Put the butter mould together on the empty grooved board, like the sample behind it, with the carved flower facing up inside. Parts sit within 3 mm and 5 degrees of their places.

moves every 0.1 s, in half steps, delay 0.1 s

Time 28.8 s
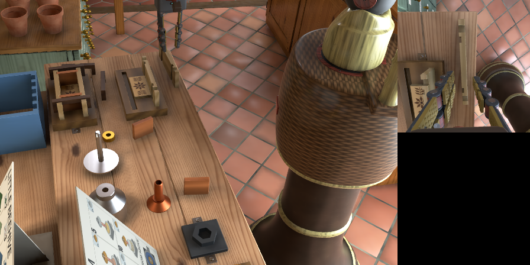C541 R485706590500600499595500531034e541552558

hold
R504516498
R504538498
R504560498
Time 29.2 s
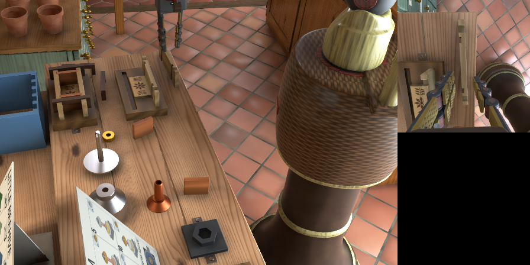C541 R485707590500600500595500531034e541553558

R501564498
R502556497
R502538497
R501516498
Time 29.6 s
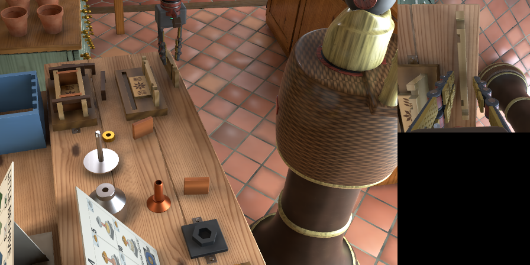C541 R486721590500600499595500531034e535563562

hold
hold
hold
hold
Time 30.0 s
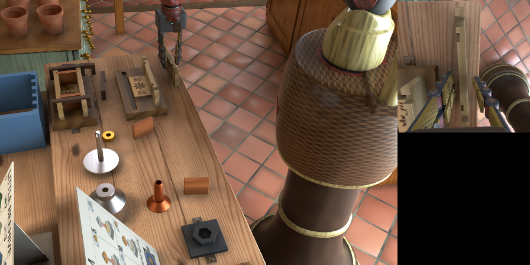C541 R486722590500600500595500531034e535563562

hold
hold
R502496497
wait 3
R501496498500500500466
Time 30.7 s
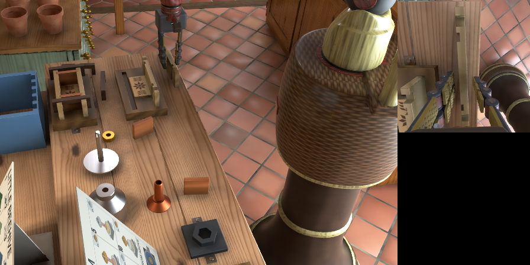C541 R486722590500600500595500531034e535563562

hold
hold
hold
hold
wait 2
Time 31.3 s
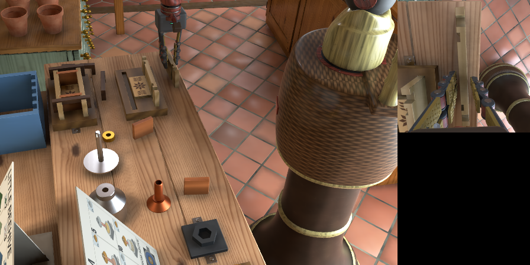C541 R486722590500600499595500531018e535563562

hold
hold
hold
R502484497502498501500
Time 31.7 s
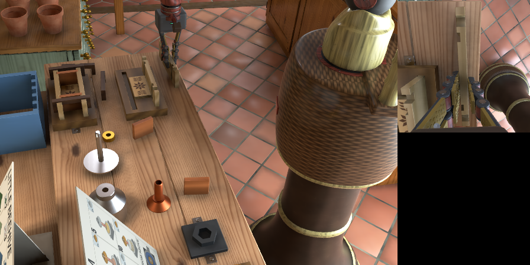C541 R486722590500600499595500531013e535563562

R502462497502494501500
R501448498500484500500
R501452498500472500500
R502462497500464500500
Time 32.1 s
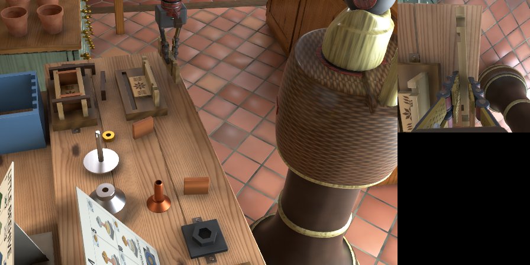C541 R486716590500600500592500538013e538558560

R498464496500460500500
R496464495500460500500
R495466492500460500500
R496466491500460500500
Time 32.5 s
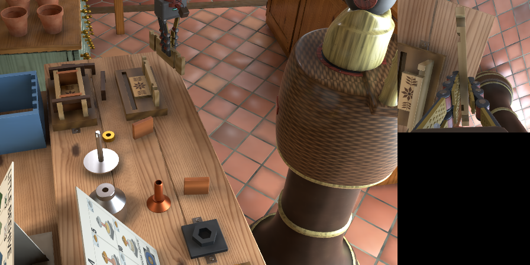C541 R485710590499600500580501559013e540555559

R494464490501460498500
R493466489501460498500
R491466488500460500500
R489468487500460500500
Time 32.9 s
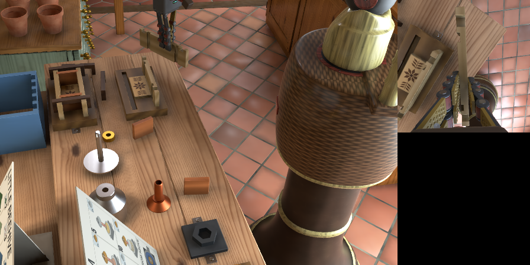C541 R483703588500600500557500582013e541550556

R488470486500460500500
R486472485500458500500
R487474483500458500500
R484474484500460500500
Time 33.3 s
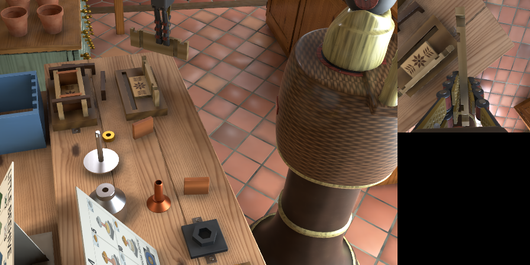C541 R480698585500600500535500594013e542548554

R483476481500460500500
R482478480499460502500
R480480479499460502500
R479482481500460500500
